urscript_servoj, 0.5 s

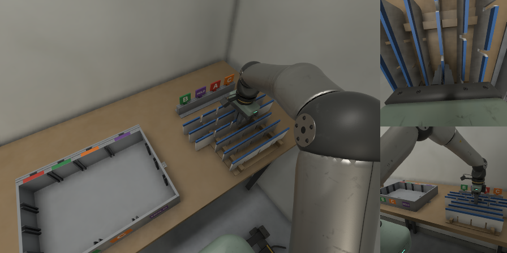R joints -54 41 4 82 -3 58 58, 377 496 61, 0 0 -100, 1 100 0, 4. Torso joints 438. Base. Camera -28 213 635, 32 50 -80, 84 -54 0
servoj([-0.9342, 0.7107, 0.0640, 1.4282, -0.0536, 1.0074, 1.0200])
rq_move(245)
set_torso([0.438])
set_base([0.000, 0.000, 0.0000])

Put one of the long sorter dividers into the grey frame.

servoj([-0.9401, 0.6189, 0.0631, 1.3577, -0.0433, 1.1672, 1.0434])
rq_move(255)
